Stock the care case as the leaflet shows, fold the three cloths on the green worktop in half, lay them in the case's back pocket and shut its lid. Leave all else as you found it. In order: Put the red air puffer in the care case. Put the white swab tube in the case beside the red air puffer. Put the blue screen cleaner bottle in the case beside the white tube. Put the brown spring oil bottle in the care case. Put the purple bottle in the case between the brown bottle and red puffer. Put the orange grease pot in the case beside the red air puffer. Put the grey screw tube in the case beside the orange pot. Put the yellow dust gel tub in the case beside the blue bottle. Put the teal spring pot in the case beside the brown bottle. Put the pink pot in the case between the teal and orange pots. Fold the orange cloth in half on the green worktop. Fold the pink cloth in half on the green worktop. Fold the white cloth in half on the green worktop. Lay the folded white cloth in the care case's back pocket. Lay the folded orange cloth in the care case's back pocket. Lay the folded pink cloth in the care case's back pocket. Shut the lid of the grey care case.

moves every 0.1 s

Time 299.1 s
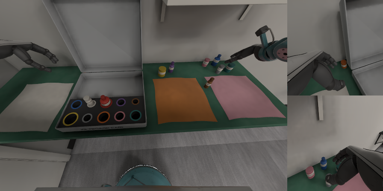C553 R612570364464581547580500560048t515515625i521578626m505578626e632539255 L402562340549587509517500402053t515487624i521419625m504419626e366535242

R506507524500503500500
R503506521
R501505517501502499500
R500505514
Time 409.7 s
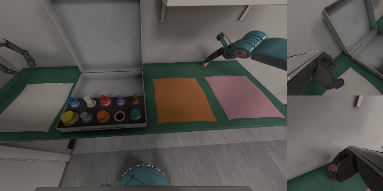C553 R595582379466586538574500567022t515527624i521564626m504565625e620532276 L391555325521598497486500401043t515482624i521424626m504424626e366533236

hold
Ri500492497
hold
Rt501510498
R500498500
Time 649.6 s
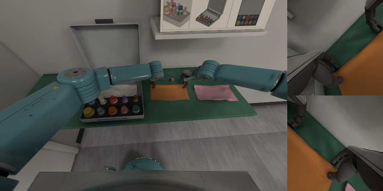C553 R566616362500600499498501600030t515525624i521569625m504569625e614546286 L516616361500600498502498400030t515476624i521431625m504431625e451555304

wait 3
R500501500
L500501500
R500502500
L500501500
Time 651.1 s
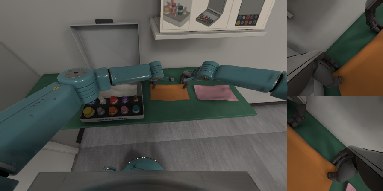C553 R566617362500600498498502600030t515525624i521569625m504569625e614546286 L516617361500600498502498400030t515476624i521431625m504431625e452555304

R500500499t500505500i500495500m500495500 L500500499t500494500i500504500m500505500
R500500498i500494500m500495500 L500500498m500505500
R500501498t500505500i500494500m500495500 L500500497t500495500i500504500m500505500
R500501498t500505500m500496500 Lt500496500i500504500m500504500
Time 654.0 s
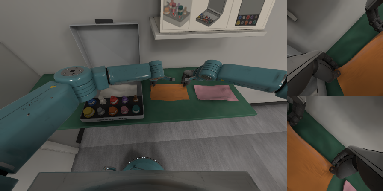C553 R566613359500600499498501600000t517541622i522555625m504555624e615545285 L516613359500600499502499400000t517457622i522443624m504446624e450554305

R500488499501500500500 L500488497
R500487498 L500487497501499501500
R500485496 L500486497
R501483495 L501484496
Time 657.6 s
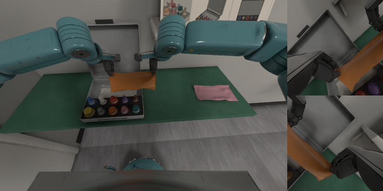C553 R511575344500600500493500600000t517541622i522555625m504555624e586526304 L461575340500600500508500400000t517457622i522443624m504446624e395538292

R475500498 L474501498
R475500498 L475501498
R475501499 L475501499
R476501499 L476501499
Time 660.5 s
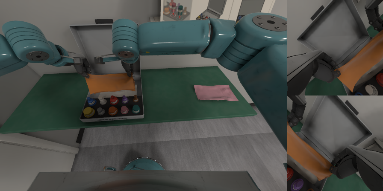C553 R484576342500600500493500600000t517541622i522555625m504555624e559525308 L434576338500600499508500400000t517457622i522443624m504446624e377538272

R500507499 L499507499
R500509499 L499509499501501500500
R500511499 L500511499e497501496
R500513499 L500513499
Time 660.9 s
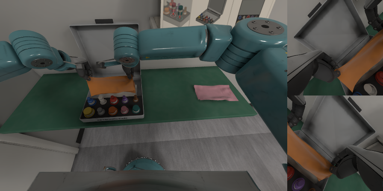C553 R484580341500600500493500600000t517541622i522555625m504555624e559527308 L434581338500600500507500400000t517457622i522443624m504446624e376539271

R500514499 L500514499
R500514499500500501500 L500515499500500499500
R500514500 L500515500
R500515502 L500514502
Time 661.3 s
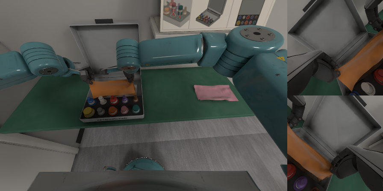C553 R484587341499600500493500600000t517541622i522555625m504555624e559531308 L434587338500600500507500400000t517457622i522443624m504446624e376541270

R500514505501500500500 L500513504501500500500
R500513506 L500513505
R499513507501500500500 L499513507501500500500
R499513508501500500500 L499512508502500500500
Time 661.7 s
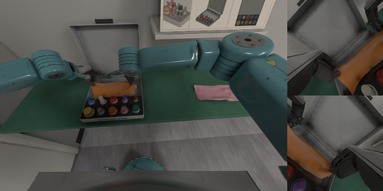C553 R484593344500600501493499600000t517541622i522555625m504555624e558534308 L434592340500600502507502400000t517457622i522443624m504446624e376544271

R499511509502500500500 L499512509
R500510510502500500500 L500511510502500500500
R500510511502500500500 L500510511502500500500
R499509511502500500500 L499509511502500500500
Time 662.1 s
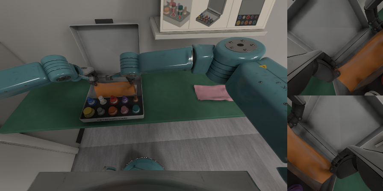C553 R483597349500600504493496600000t517541622i522555625m504555624e557537308 L434597345500600504507504400000t517457622i522443624m504446624e378546272

R499509511502500501500 L499509511502500500500
R499510511502500501500 L499509511502500501500
R500510511502500500500 L499510510502500501500
R499510510502500500500 L499510510503500500500
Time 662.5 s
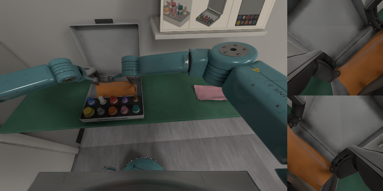C553 R483601353499600506493494600000t517541622i522555625m504555624e556539308 L433601349499600507507507401000t517457622i522443624m504446624e379548274

R499510509502500500500 L499511510
R499511509502500500500 L499511510502500500500e504502504
R500512509502500500500 L499511509502500500500
R500511509502500501500 L500510508502500500500
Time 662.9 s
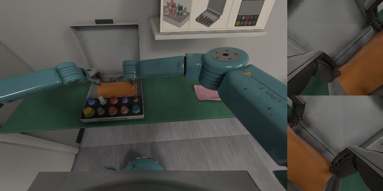C553 R483606358499600509493491599000t517541622i522555625m504555624e554542308 L433606354500600510507510401000t517457622i522443624m504446624e381550275

R500510508502500501500 L500511507
R499508507502500500500 L499508507501500500500
R500506506 L499507506502500500500
R500506504501500500500 L500506505
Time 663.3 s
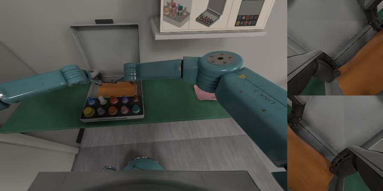C553 R483610361499599511493489599000t517541622i522555625m504555624e552545307 L433610357500599512507512401000t517457622i522443624m504446624e382552277

R500505504 L500505504
R500503503 L500503502
R500502502 L499502501501500500500
hold
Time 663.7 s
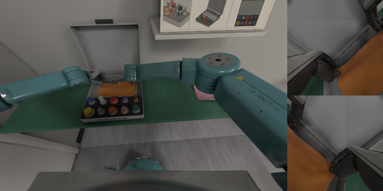C553 R483611362499599511493488599000t517541622i522555625m504555624e552546307 L433611358500599513507513401000t517457622i522443624m504446624e383553277

hold
L500500500
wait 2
R500500500501500500500 L500500501
R500500501 L500500502
R500499503501500500500 L500499503
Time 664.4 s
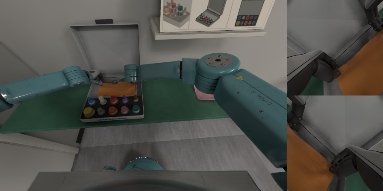C553 R483611362499599513493487599000t517541622i522555625m504555624e552546307 L433611358500599513507513401000t517457622i522443624m504446624e383553277

R499499503502500500500 L500499504501500501500
R499499503 L500499504502500501500
R500499503502500500500 L500499503
R500499503 L500499503501500500500
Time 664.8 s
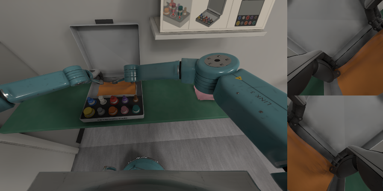C553 R482610363499599515493485599000t517541622i522555625m504555624e551546307 L433611360499599515507515401000t517457622i522443624m504446624e383553278

R500500502501500500500
R500500501 L500500501
hold
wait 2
Rt499508497i499493497m500499499 L500499499501500500500t500493497i499507497m500501499
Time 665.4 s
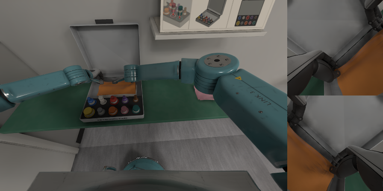C553 R482610364499599516493484598000t517541622i522555625m504555624e551546307 L433611360499599515507515401000t517457622i522443624m504446624e383553278

R500499499501500500500t498497500i499502500m500505500 Lt499505501i499498500m500494501
R500499498t498489502i499509501m500509501 L500500498501500500500t499513502i500493501m500490501
Rt498487502i500510501m500509501 L500500498501500500500t499515502i500492501m500489501
R500500499501499500500 L500499498m500494501
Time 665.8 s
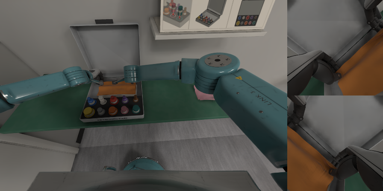C553 R482610363499599517493483598015t515533624i521563625m504563625e551546307 L433610360499599517507517402015t516467624i521437625m504437625e383554277

R500499499t500496501i500503500 L500499499501500500500t500504500
Rt500499500 Lt500501500
Ri500499500
hold
hold
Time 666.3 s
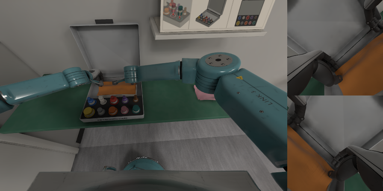C553 R482610363499598518492482598021t515529624i521565626m504565625e552546307 L433610360499598517507518402022t515472624i521435625m504435626e383554277

R500498499 L500498499
R500496498 L500496498
R500493498499500500500 L500493498499499500500
R501491497498501500500 L500490497
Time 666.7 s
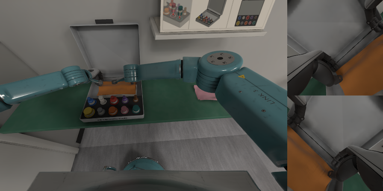C553 R482608362499599517492483598021t515529624i521565626m504565625e552545307 L433608359499599517508517402022t515472624i521435625m504435626e382553277

R502488496498501500500 L501487496499500500500
R502485495498500500500 L502485495498500500500
R505483494497500500500 L506483494497500500500
R510482492497500500500 L509482492497500500500
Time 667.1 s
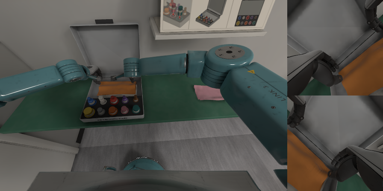C553 R484601360499599513493487599021t515529624i521565626m504565625e555541308 L434601356499599514508514401022t515472624i521435625m504435626e382550277

R515481490497500500500 L514481490497500499500e502489506
R519481488497500499500 L518481489496500499500
R522482488496500499500 L523481488496500500500
R525482488496500500500 L526482488496500500500
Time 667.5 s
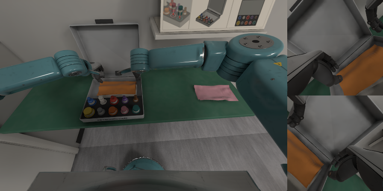C553 R493593355499600509493491599021t515529624i521565626m504565625e564535308 L443593351499600509508509401022t515472624i521435625m504435626e383547280

R528484489496500500500 L528485489497500500500
R531488490 L531487490497500500500
R533492492498501499500 L533491492
R534495494498501499500 L534495494498501500500
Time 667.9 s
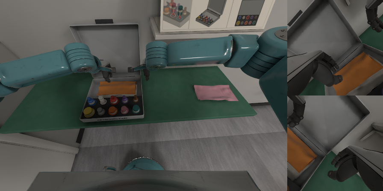C553 R506588350500600506493494600021t515529624i521565626m504565625e578530306 L457588347500600505508505400022t515472624i521435625m504435626e391546287

R534498495498500500500 L535498495e524498520
R535500495498500500500 L535500496
R535500496 L535500496499500500500
R535500496 L535500496
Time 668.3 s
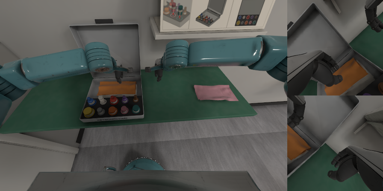C553 R521588348499600504493496600021t515529624i521565626m504565625e592530302 L472588345500600503507503400022t515472624i521435625m504435626e402546296

R535500496499500500500 L535500496
R535500496 L535500496499500500500
R535500496 L535500496e531498513
R535501495499501499500 L535500496
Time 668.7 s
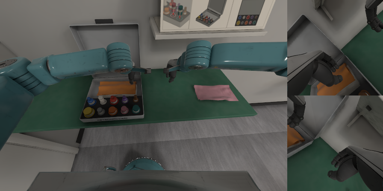C553 R537588347499600503494497600021t515529624i521565626m504565625e605530294 L487588343500600502507502400022t515472624i521435625m504435626e415546302

R535501495 L535500496500501500500
R534500496498500500500 L534500496499501500500
R532500496 L532500497
R530500497 L530500497
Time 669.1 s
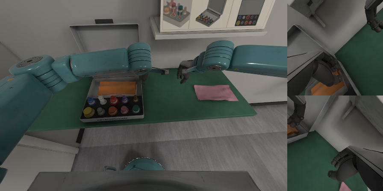C553 R551588345500600501494499600021t515529624i521565626m504565625e616530285 L501588342499600501506501400022t515472624i521435625m504435626e429546306

R527500497 L526500497e525497503
R524499497 L524500497499500499500
R520499497499501500500 L521500498
R517500498 L517500498
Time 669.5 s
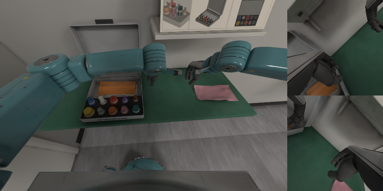C553 R561588343499600500495500600021t515529624i521565626m504565625e622531277 L511588341500600500507500400022t515472624i521435625m504435626e439546307

R514500499 L514500498
R512500499 L511500498
R508500499 L508500499
R505500499 L505500500
